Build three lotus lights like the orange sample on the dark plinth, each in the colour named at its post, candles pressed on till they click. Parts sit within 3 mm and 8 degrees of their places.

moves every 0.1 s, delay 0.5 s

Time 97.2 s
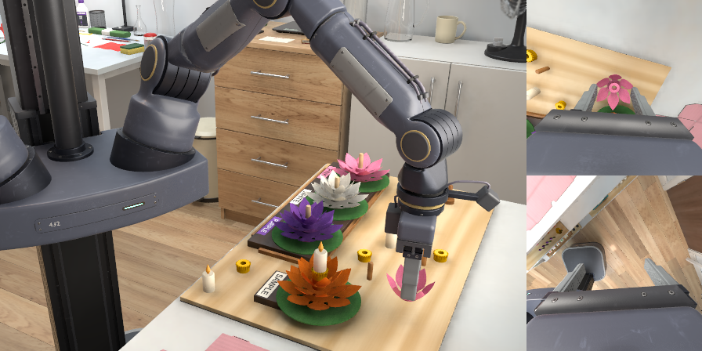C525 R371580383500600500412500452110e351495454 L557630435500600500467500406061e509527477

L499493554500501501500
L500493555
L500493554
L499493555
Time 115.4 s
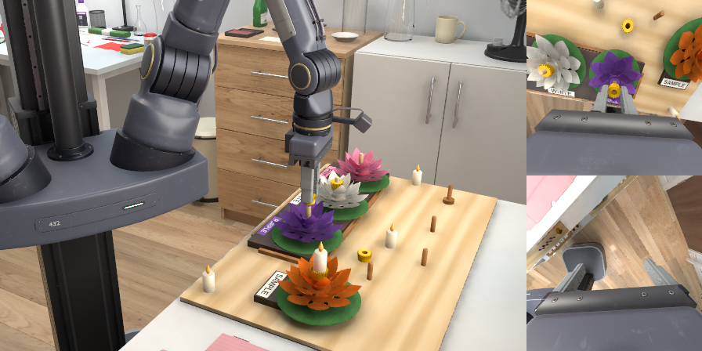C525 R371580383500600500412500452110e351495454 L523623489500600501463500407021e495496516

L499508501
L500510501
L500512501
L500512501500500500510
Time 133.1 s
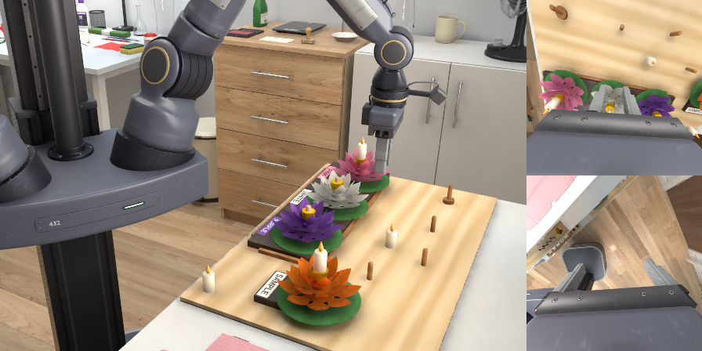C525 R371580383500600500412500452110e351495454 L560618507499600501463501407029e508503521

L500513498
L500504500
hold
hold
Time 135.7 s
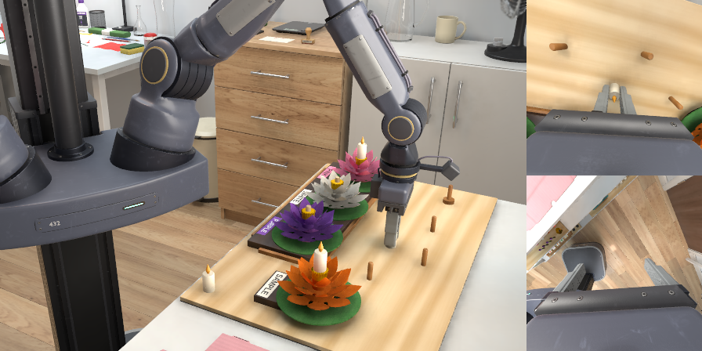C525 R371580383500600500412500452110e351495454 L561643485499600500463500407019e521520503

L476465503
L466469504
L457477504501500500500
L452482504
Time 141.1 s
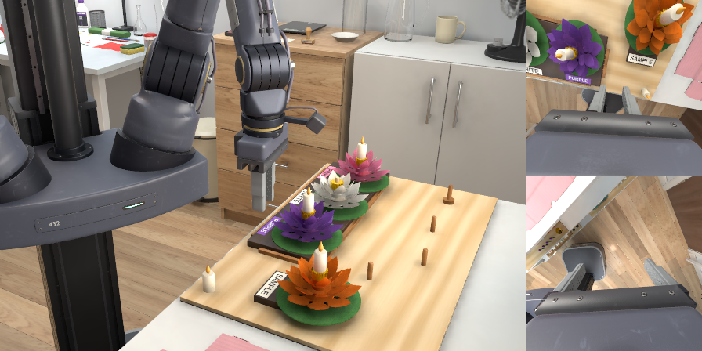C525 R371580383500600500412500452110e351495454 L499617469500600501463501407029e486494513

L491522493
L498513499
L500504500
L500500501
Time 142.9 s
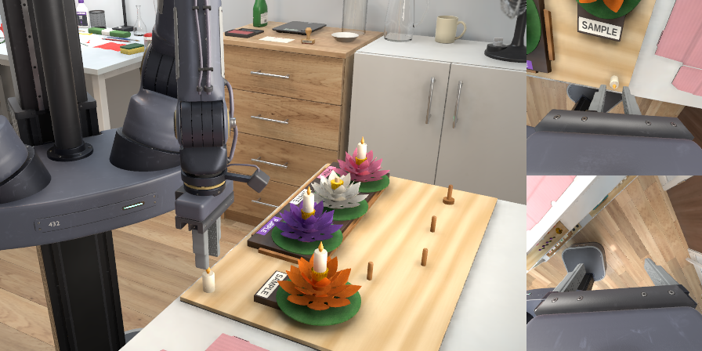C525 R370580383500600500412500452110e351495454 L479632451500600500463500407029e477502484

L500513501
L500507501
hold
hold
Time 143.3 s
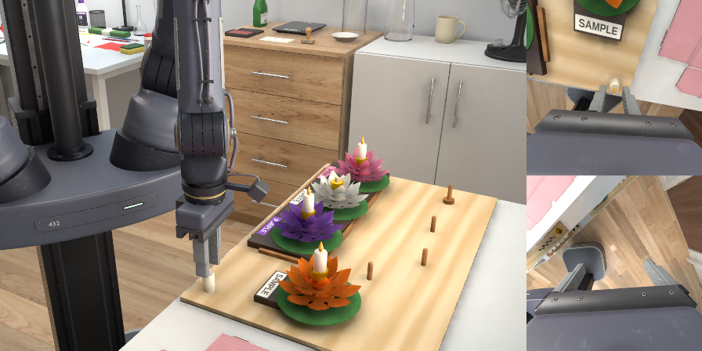C525 R370580383500600500412500452110e351495454 L479638451500600501463500407029e477507477

L500499501500500500483
hold
hold
hold
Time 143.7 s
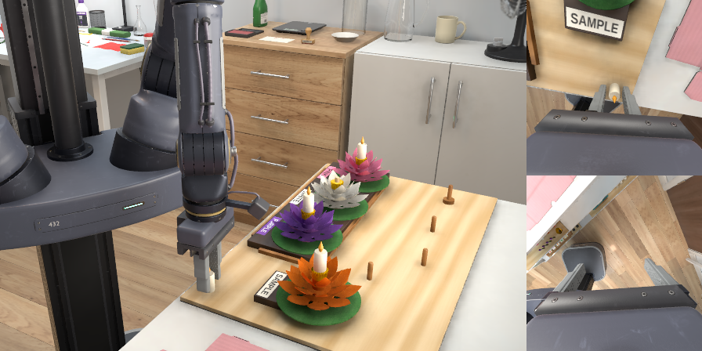C525 R370580383500600500412500452110e351495454 L479643451500600501463500407029e477510474

hold
hold
hold
hold
L501487502500500500492
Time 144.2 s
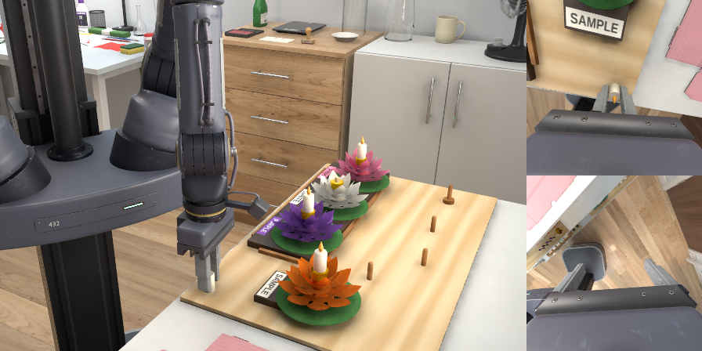C525 R370580383500600500412500452110e351495454 L479643451500600501463500407019e477510474

L503474504
L509463512
L517460521
L526466531
L532477538500500500500
L537486542
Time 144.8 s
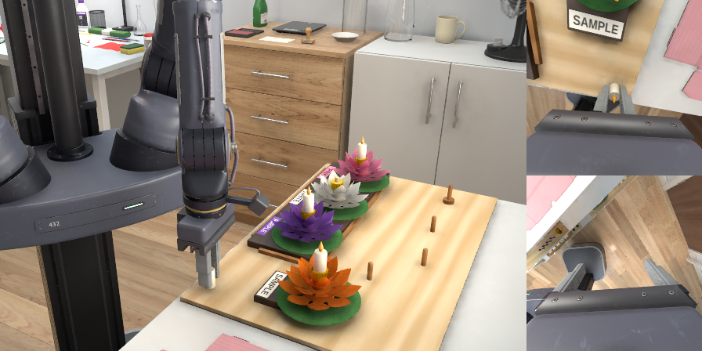C525 R370580383500600500412500452110e351495454 L480640452500600501463500407019e477508476

L537491543
L538493544
L538493544
L538493545
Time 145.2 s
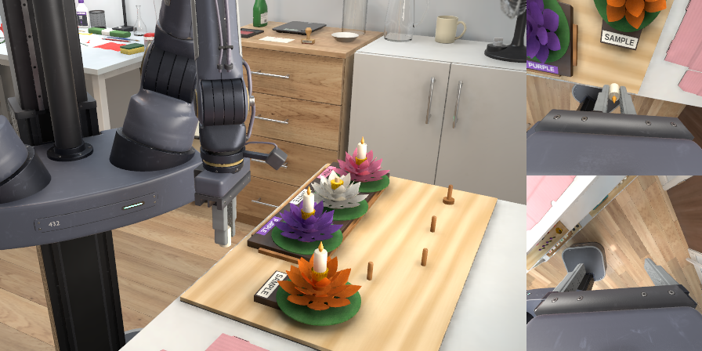C525 R370580383500600500412500452110e351495454 L488625461500600500463500407019e481498494

L537493544
L538493544
L539493544
L538494543
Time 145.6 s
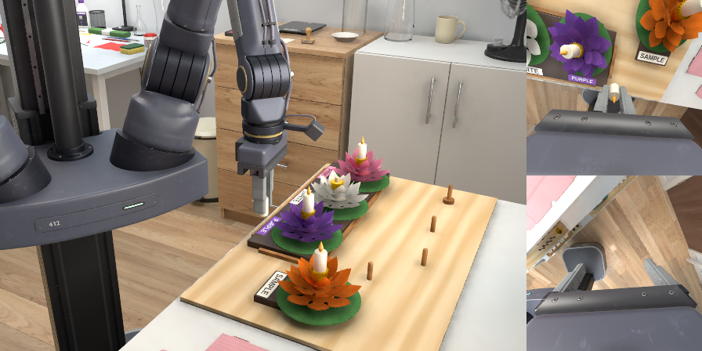C525 R371580383500600500412500452110e351495454 L504621479499600500463499407019e488494512

L537494542
L536497542
L533502539
L523512527
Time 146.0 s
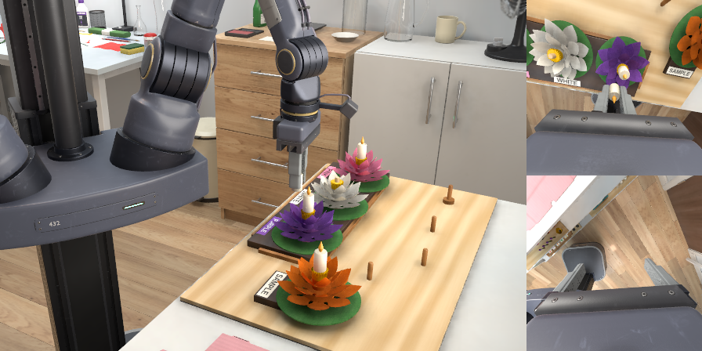C525 R371580383500600500412500452110e351495454 L520618497499600500463499407019e491494527

L512518513
L503514504
L500505502
hold
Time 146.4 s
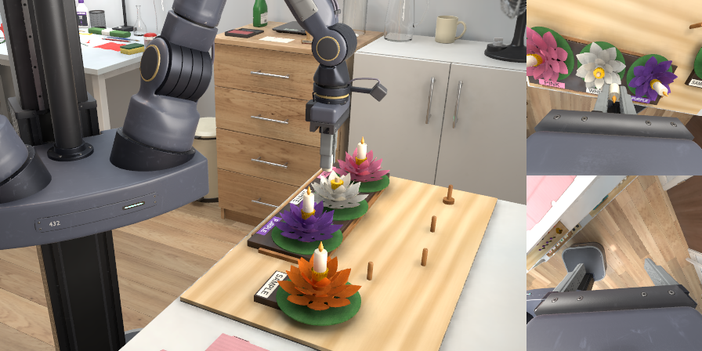C525 R371580383500600500412500452110e351495454 L535617515499600500463500407019e492494532

hold
hold
hold
L499500500
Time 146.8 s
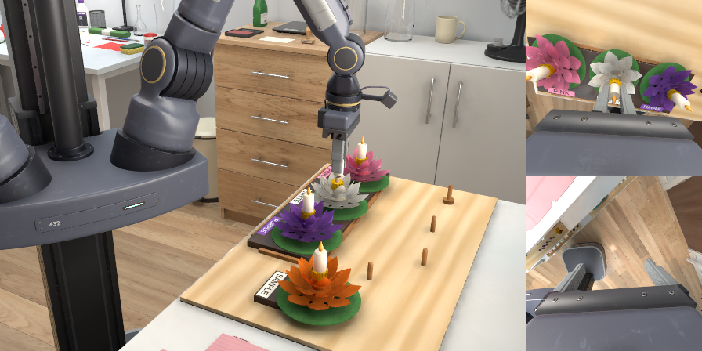C525 R371580383500600500412500452110e351495454 L540622520500600500463500407019e499498527

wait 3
L499501500
L499503500
L499506501
L500509501
L500511501
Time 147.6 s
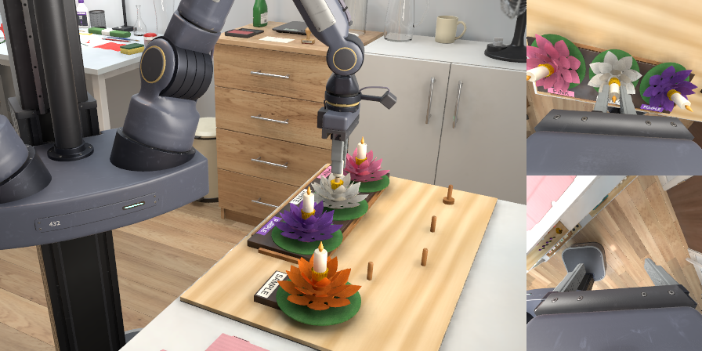C525 R371580383500600500412500452110e351495454 L540622520500600500463500407019e499498527

L499510501
L499508501
hold
hold
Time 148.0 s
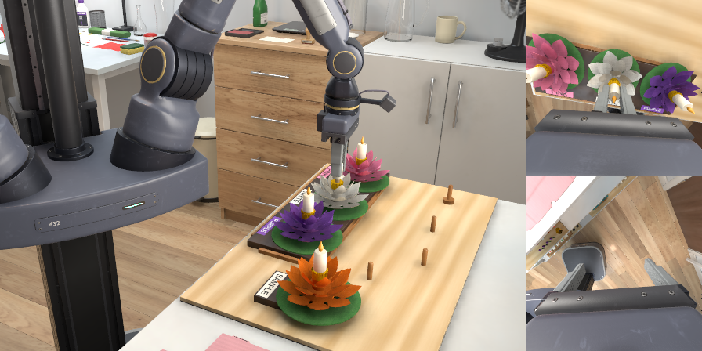C525 R371580383500600500412500452110e351495454 L540625519500600500463500407019e500498526

hold
L499502501
L499498501
L499497501
hold
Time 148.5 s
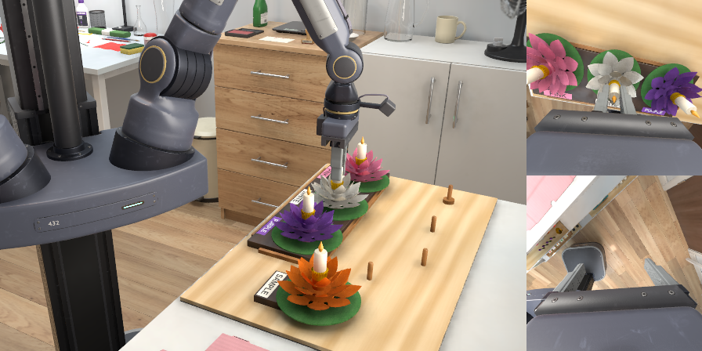C525 R370580383500600500412500452110e351495454 L540626519500600500463500407019e502499525

hold
L500498500
L500500500500500500511
hold
hold
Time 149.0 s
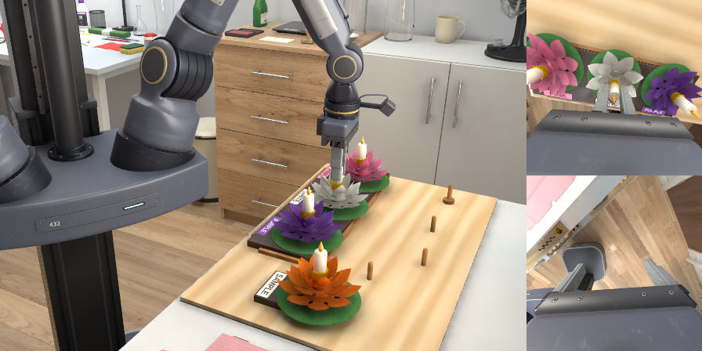C525 R371580383500600500412500452110e351495454 L540626520500600500463500407019e502499525

hold
hold
hold
L499489501
L499477501500500500540
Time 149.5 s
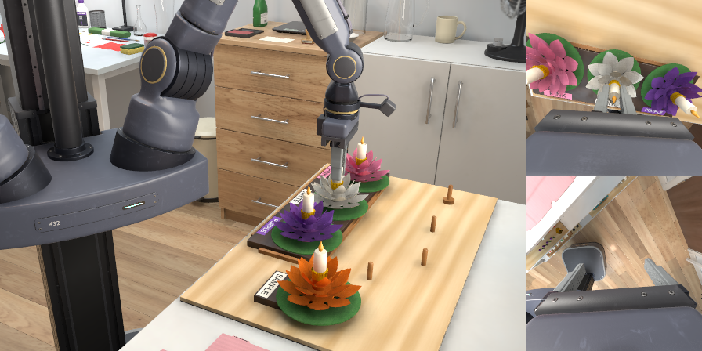C525 R371580383500600500412500452110e351495454 L540626519500600500463500407021e502499525

L499464501500500500540
L498457502500500500540
L492455505500500500540
L483457510500500500540
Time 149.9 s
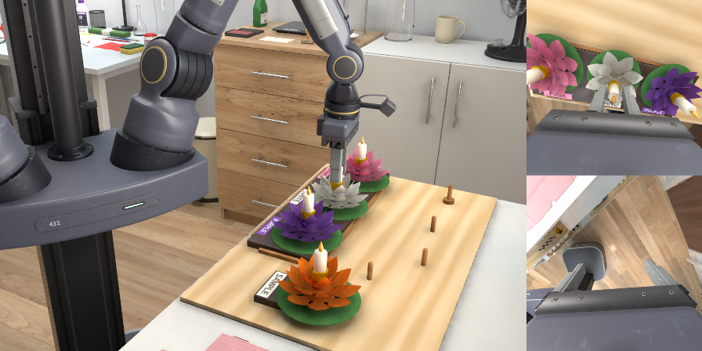C525 R371580383500600500412500452110e351495454 L540626519500600500463500407030e502499525

L473463514500500500540
L468472517500500500529
L472481516
L479486512
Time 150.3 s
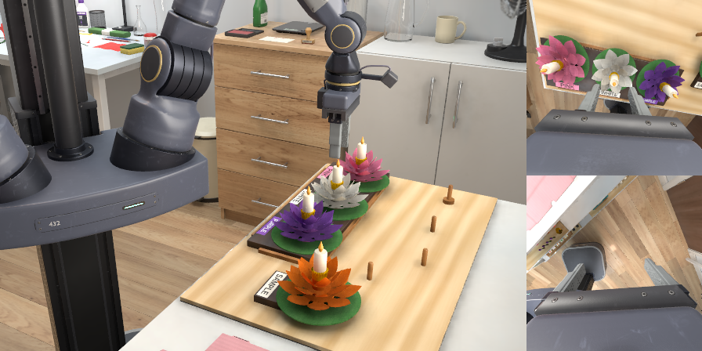C525 R371580383500600500412500452110e351495454 L539610520500600500463500407059e491494535

L488493506
hold
L499500501
hold
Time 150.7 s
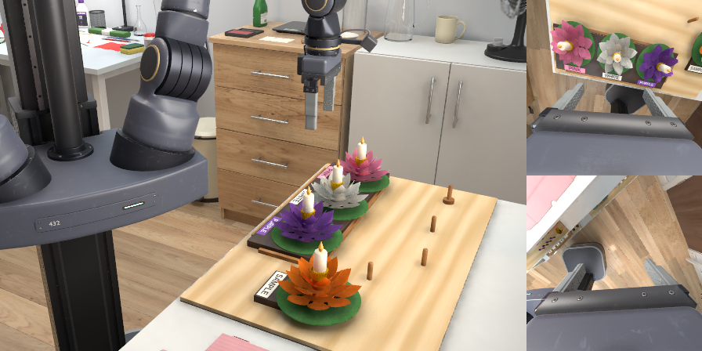C525 R371580383500600500412500452110e351495454 L527595526501600500463500407110e470495561

hold
hold
hold
hold
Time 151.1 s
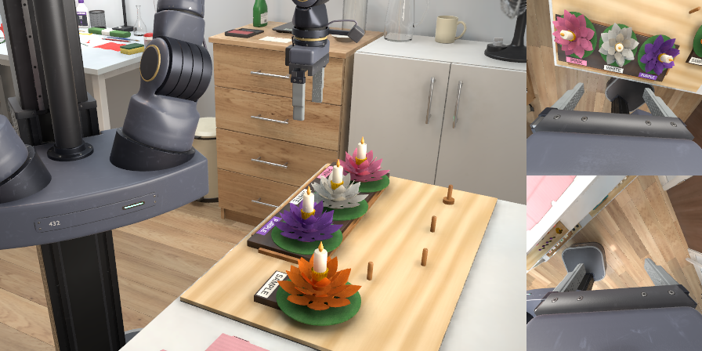C525 R371580383500600500412500452110e351495454 L524594528500600500462500407110e466497564

hold
hold
hold
hold
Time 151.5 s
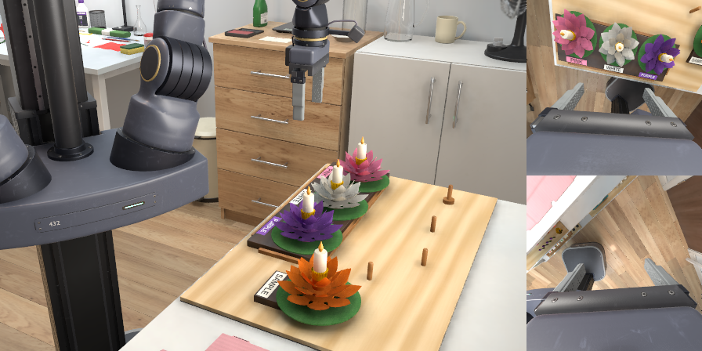C525 R371580383500600500412500452110e351495454 L524594528500600500463500407110e466497564

hold
hold
hold
hold
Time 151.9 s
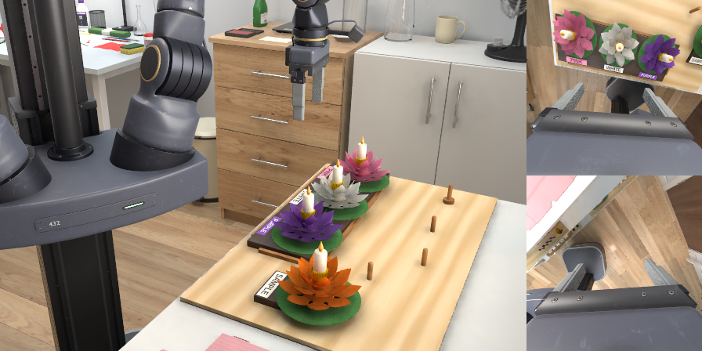C525 R371580383500600500412500452110e351495454 L524594528500600500463500407110e466497564

done
